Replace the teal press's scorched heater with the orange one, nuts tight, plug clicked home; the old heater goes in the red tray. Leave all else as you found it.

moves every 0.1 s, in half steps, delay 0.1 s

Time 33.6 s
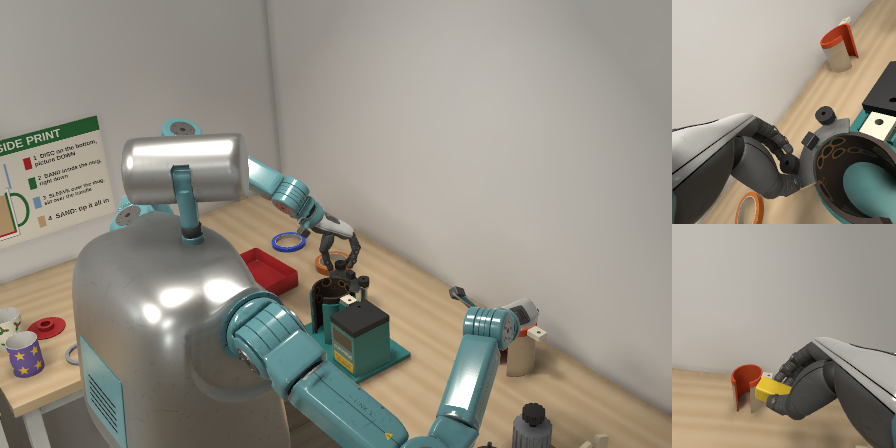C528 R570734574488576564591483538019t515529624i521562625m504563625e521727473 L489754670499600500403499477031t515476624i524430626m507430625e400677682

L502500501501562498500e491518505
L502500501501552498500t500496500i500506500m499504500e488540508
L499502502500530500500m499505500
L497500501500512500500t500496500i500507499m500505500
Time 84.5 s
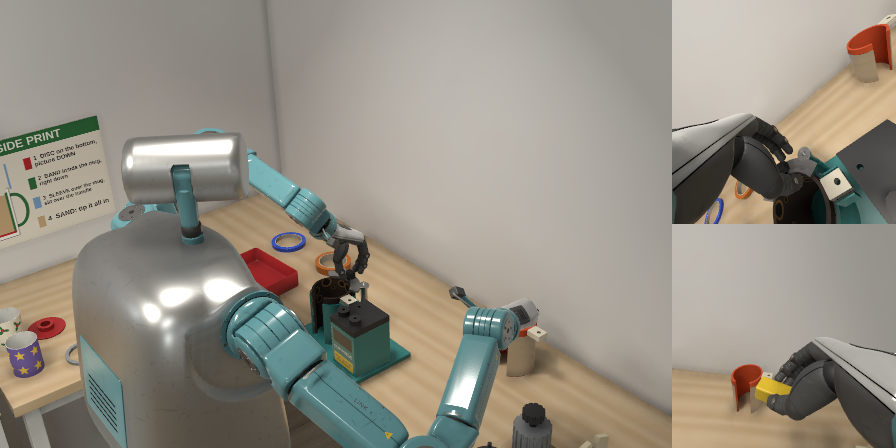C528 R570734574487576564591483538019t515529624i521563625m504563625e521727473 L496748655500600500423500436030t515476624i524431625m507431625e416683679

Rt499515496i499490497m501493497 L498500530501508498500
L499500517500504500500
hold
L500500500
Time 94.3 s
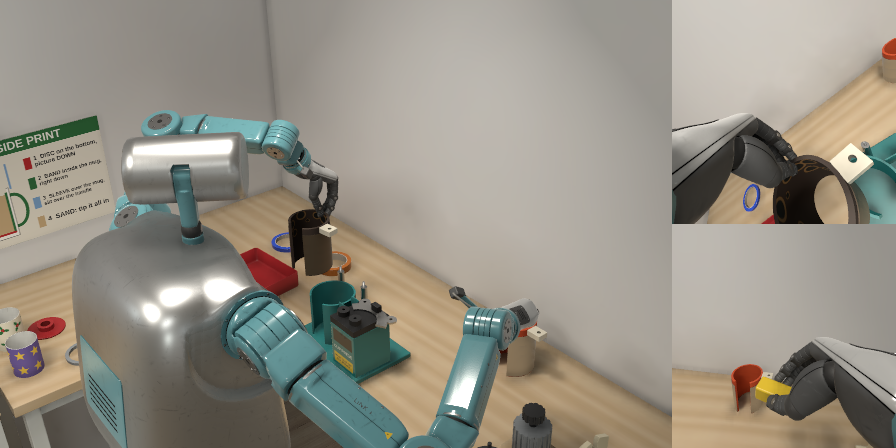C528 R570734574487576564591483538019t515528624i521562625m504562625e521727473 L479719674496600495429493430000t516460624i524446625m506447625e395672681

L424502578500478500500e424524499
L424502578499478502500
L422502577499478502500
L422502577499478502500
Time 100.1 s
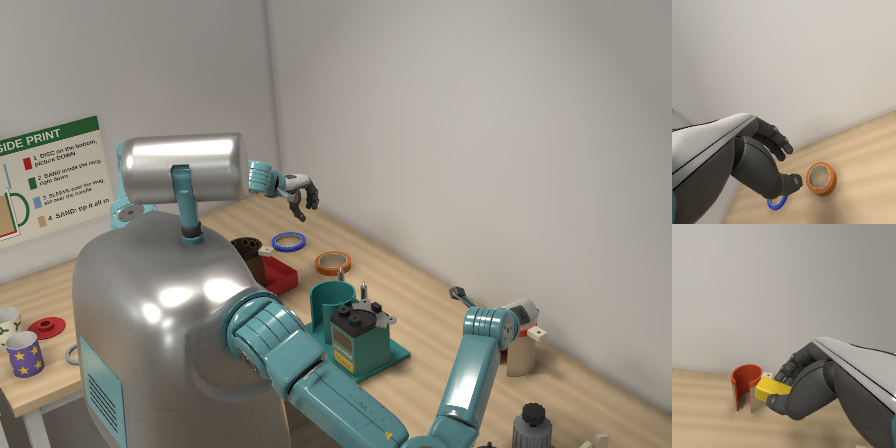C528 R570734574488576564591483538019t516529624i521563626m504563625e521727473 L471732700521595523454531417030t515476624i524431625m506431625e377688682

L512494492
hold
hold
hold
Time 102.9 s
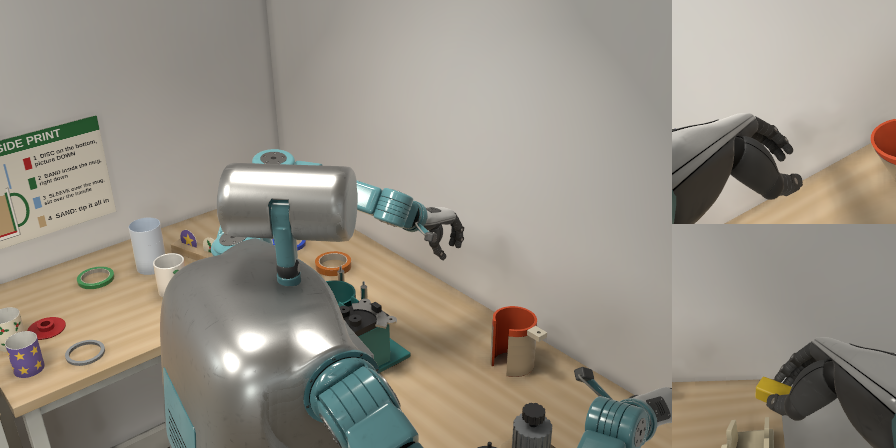C528 R614734510500575566597483519019t515529624i521563626m504563625e546727421 L553733646522596516433527430030t515476624i524431625m506431625e457687653

L592524460487512519500e601488468
L594524460487512519500
L594524460490512518500
L592526460488512517500
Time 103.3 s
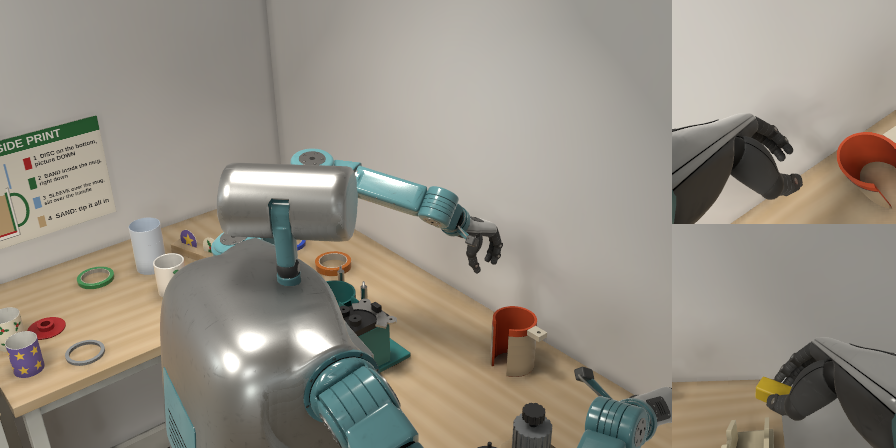C528 R614734510500575566597483519019t515529624i521563626m504563625e546727421 L572739638509599506425511434030t515476624i524431625m506431625e478685647

L591524461488512517500
L584530467490510518500
L574536471492508514500
L546546481494506508500
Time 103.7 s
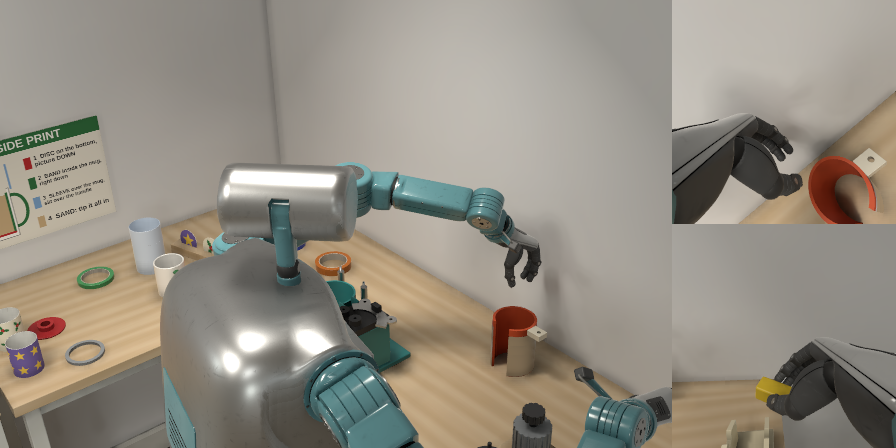C528 R614734510500575566597483519019t515529624i521563626m504563625e546727421 L590745630496600497420495440030t515476624i524431625m506431625e498688634

L520550494
L504542502501500498500
L499530502
L500514500
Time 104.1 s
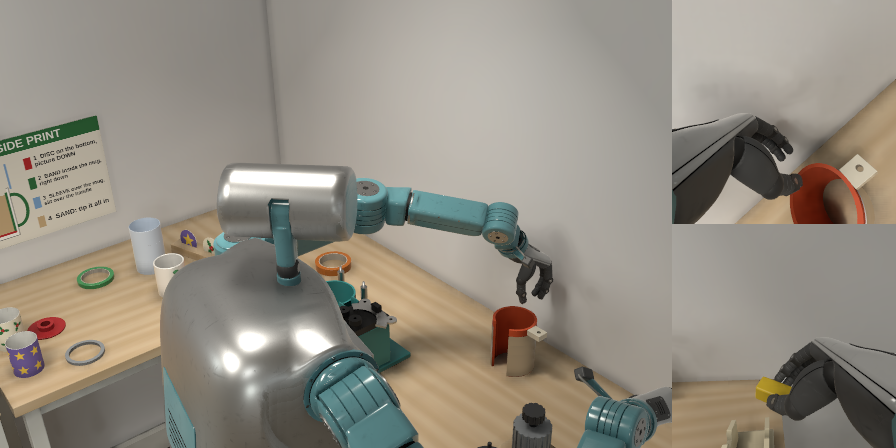C528 R614734510500575566597483519019t515529624i521563626m504563625e546727421 L594754628494600496419493442030t515476624i524431625m506431625e505694627

L500504500
hold
hold
hold
L500520500500498500500t500498500i500502500m500503500e502500496
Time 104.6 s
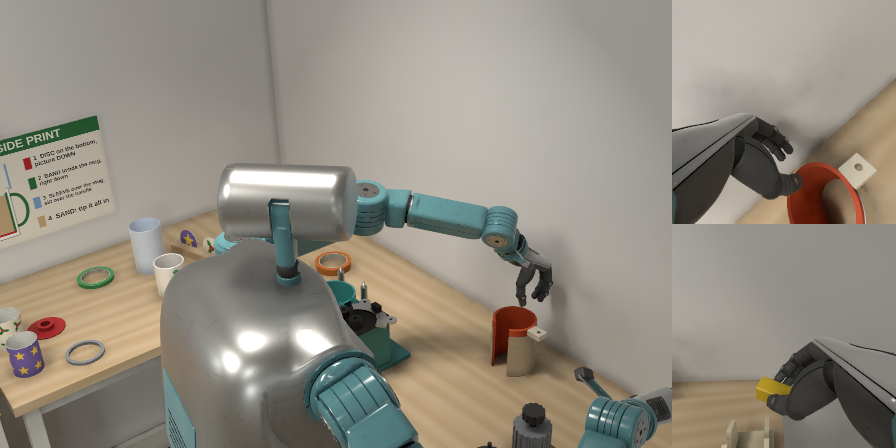C528 R614734510500575566597483519019t515529624i521563626m504563625e546727421 L594755628495600496419493442030t515476624i524431625m506431625e505695627

L498538499t500496500i500504500m500505500
L498542499500496500500t500496500i500504500m500505500
L498532499t500496500i500505500m500505500
L498518499500500500500t500497500i500505500m500505500
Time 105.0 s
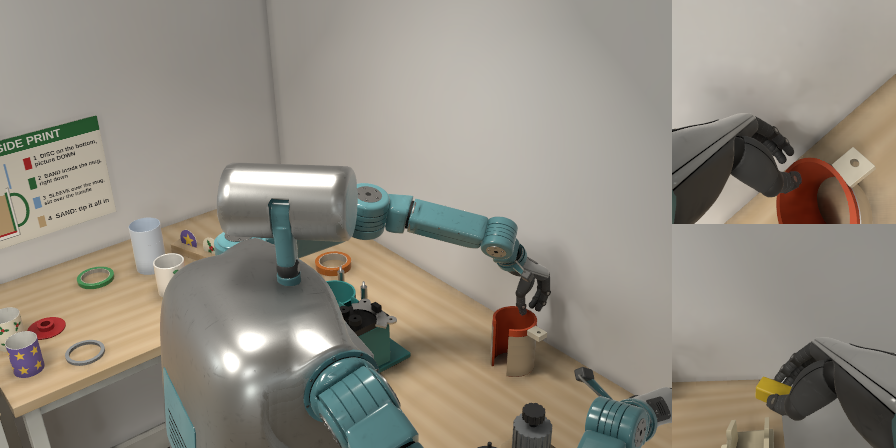C528 R614734510500575566597483519019t515529624i521563626m504563625e546727421 L594762628495600496420493440022t515472624i524435625m506436625e505697627

Lt500497500i500505500m500505500
Lt500497500i500505500m500505500
Lt500496500i500505500m500505500
Lt500496500i500505500m500505500
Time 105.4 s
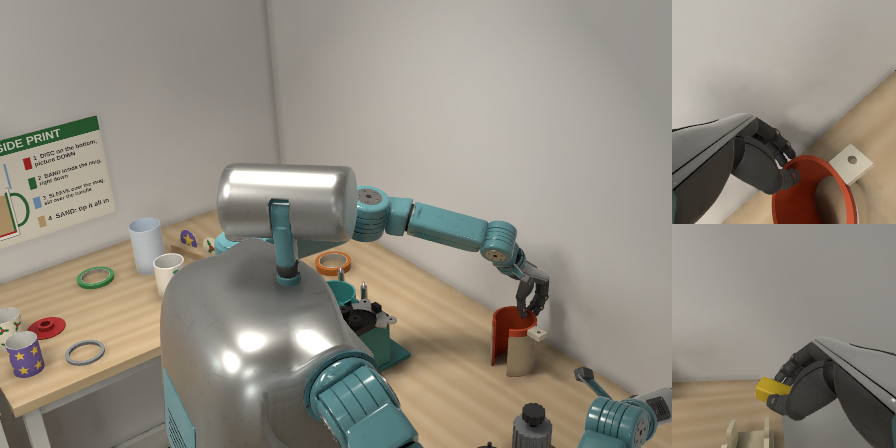C528 R614734510500575566597483519019t515529624i521563626m504563625e546727421 L594763628495600496420493441012t515468624i524441625m506442625e505698626

Lt500496500i500505500m500505500
Lt500496500i500505500m500503500
Lt500496500i499503500m500500499
Lt500498500i499500499
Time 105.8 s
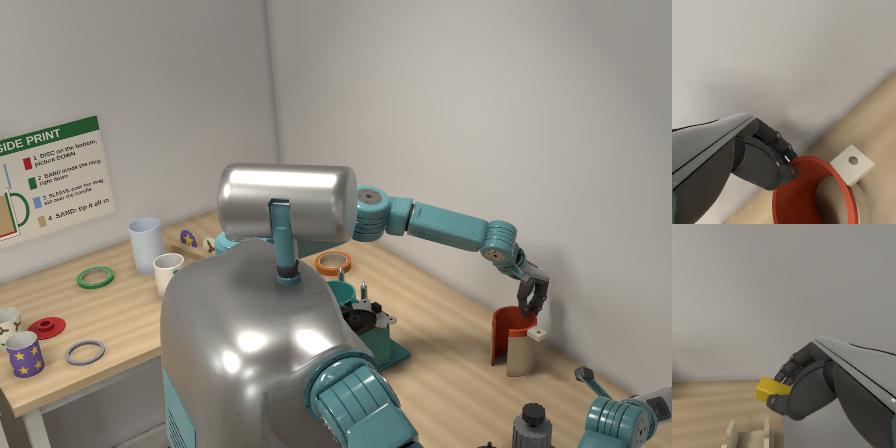C528 R614734510500575566597483519019t515529624i521563626m504563625e546727421 L594763628495600496420493440003t515464624i525446626m507446626e505698627

Lt501484494i497510496m499510495
Lt504468484i496518492m498518491
L500500500500498500500t507458473i494524487m498523486
Lt506459474i492522488
Lt506458473i491521489m497522487
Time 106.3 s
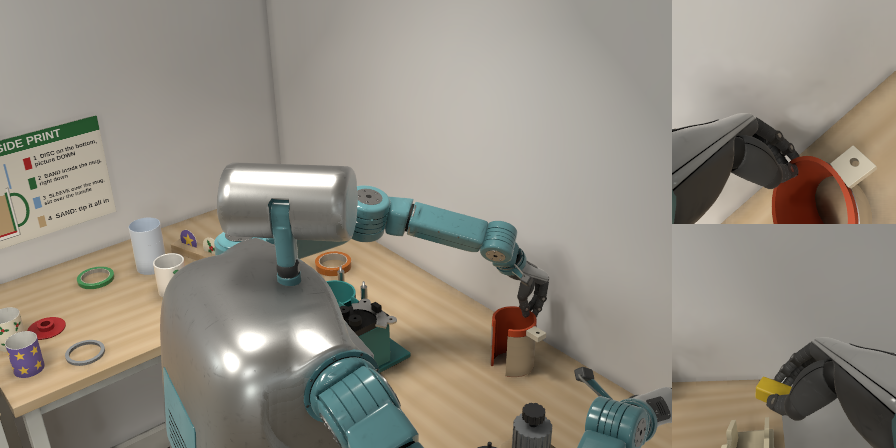C528 R614734510500575566597483519019t515529624i521563626m504563625e546727421 L594763628495600496420493440000t516461624i527449625m507448625e505698626

L500486500
L500464500i493523488
L500434500500502500500
L500404500
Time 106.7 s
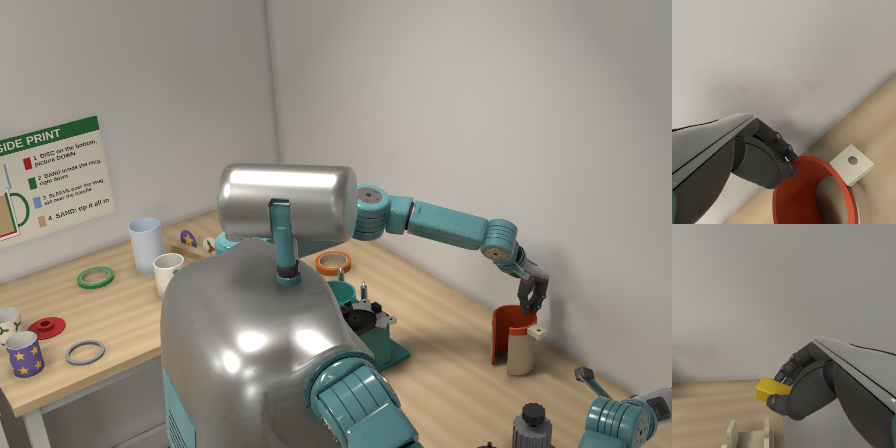C528 R614734510500575566597483519019t515529624i521563626m504563625e546727421 L594761628495600496420493440000t515461624i524448625m506448625e505697627

L500388500
L500384500499502502500e499442497
L500386500e497440492
L498384499e499442488
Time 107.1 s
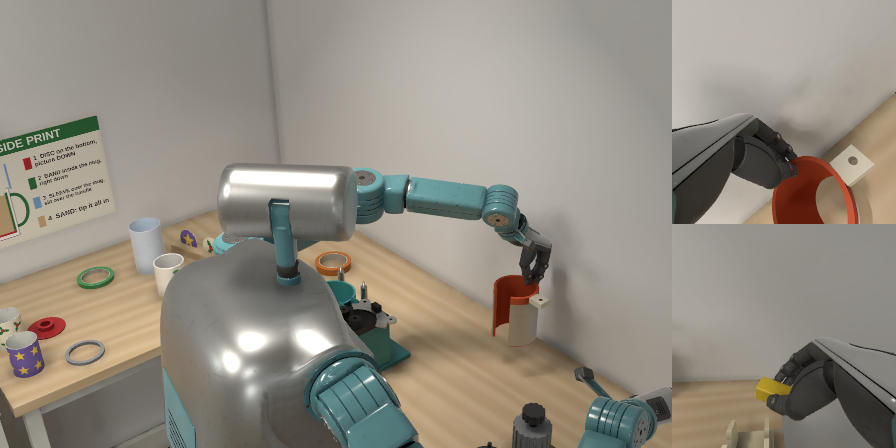C528 R614734510500575566597483519019t515529624i521563626m504563625e546727420 L594740628495600496420493441000t515461624i524448625m506448625e504687628

L479398508500502500500e481454509
L448426523499506502500e450464539
L419458541499508502500e425478567
L403480547497508501500e404492574
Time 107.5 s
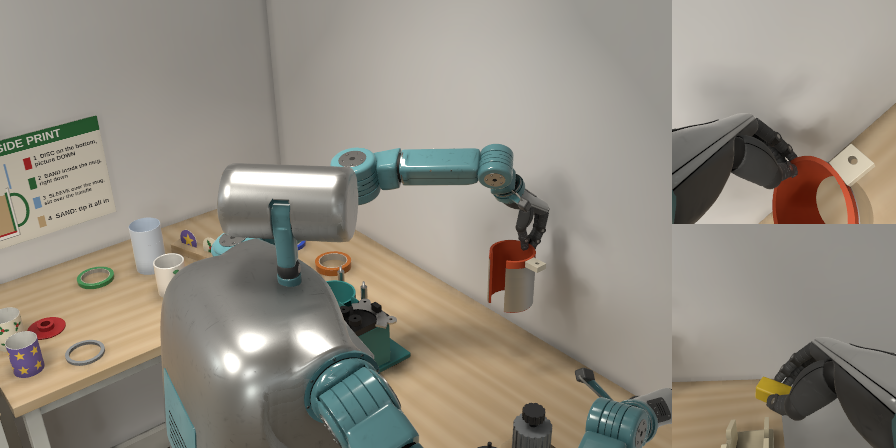C528 R614734510500575566597483519019t515529624i521563626m504563625e546727420 L589720630494600497418493443000t515461624i524448625m506448625e499677631

L396496548497508501500e401504570
L396500548499508502500e395504561
L396498548499508502500
L396498548499508502500
